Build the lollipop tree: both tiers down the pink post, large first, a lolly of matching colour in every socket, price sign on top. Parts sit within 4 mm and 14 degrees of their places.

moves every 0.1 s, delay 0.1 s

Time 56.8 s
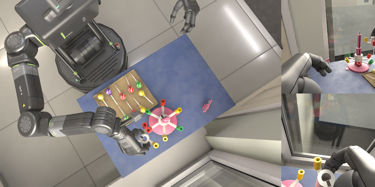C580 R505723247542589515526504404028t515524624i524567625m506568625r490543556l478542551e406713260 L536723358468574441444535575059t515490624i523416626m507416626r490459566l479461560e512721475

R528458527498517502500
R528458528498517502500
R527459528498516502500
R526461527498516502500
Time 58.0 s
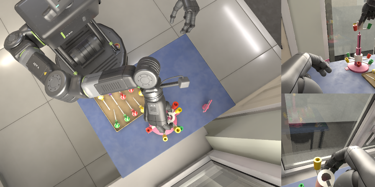C580 R523701264540592495488499401028t515524624i524567625m506568625r490543556l478542551e434690288 L536723359468574441444535575059t515490624i523416626m507416626r490459566l479461560e512721475

R498505501500501499500e500499499
R498510502501502499500e497498498
R498512501e497499497
R498511501e498502496
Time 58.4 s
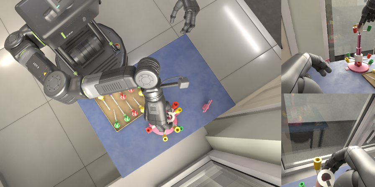C580 R523705264540591495486500401028t515524624i524567625m506568625r490543556l478542551e433689287 L536723359468574441444535575059t515490624i523416626m507416626r490459566l479461560e512721475

R498511500e497503496
R498509500e498501497
R498511500
R498516500t503521494m500490497
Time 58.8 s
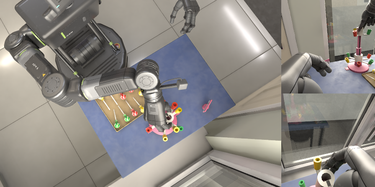C580 R523710264540591495486500401028t515524624i524567625m506568625r490543556l478542551e431691285 L536723359468574441444535575059t515490624i523416626m507416626r490459566l479461560e512721475

R499524500
R499531500
R498532500
R498530501
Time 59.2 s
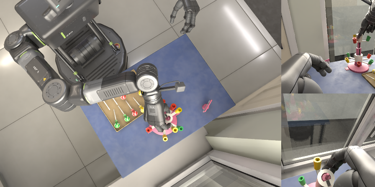C580 R523720264540591495486500401028t515524624i524567625m507568625r490543556l478542551e430694282 L536723359468574441444535575059t515490624i523416626m507416626r490459566l479461560e512721475

R499521501
R499512500
R498505500
hold
